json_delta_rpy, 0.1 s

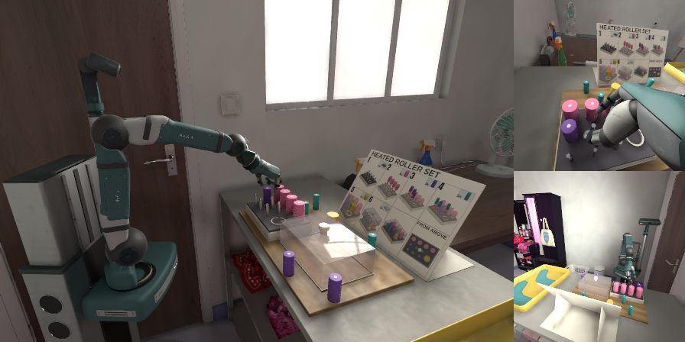R 483 294 157, -3 53 -85, 98 -14 -12, 25, tips 16 19 124, 15 75 125, 7 43 73. Base. Camera 501 -704 550, -6 95 -32, 100 5 -2

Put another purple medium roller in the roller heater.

{"arm": {"position": {"x": 4.2, "y": -22.7, "z": 0.0}, "rotation": {"roll": 0.6, "pitch": -0.7, "yaw": -2.6}, "grip": 0.27}}
